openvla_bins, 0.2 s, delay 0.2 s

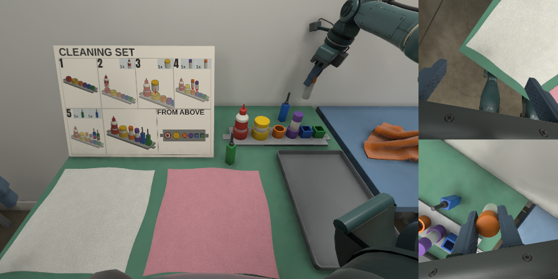R 334 -195 665, -18 60 78, 70 -49 53, 27. L -359 106 287, 0 74 67, 91 -28 32, 110. Base. Head -25 42. Camera 435, 0 -74 -67

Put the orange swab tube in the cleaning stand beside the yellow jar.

108 136 104 127 111 113 48 128 128 128 128 128 128 255 128 128 128 128 128
